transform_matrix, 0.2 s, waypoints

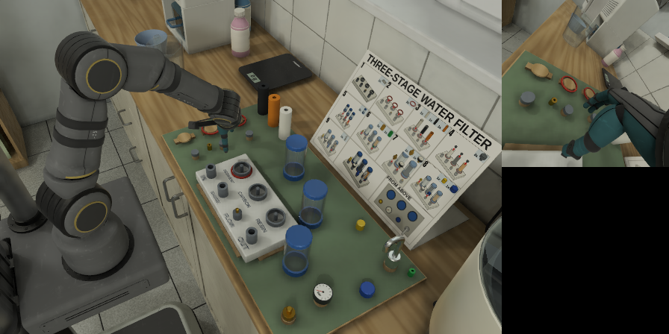R 447 180 85, 0 -1 -100, 50 87 -1, 68, tips 12 -1 104, 17 79 105, 3 80 105. Base. Camera 133 -571 822, 31 61 -72, 89 -46 -1
matrix: -0.866 0.499 -0.002 0.447 0.499 0.866 -0.008 0.180 -0.002 -0.008 -1.000 0.085; gripper: 0.068; thumb: 0.012 -0.001 0.104; index: 0.017 0.079 0.105; middle: 0.003 0.080 0.105
base: 0.000 0.000 0.000

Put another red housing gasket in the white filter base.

matrix: -0.867 0.499 0.002 0.449 0.499 0.867 -0.004 0.245 -0.003 -0.003 -1.000 0.076; thumb: 0.013 -0.002 0.104; index: 0.017 0.080 0.105
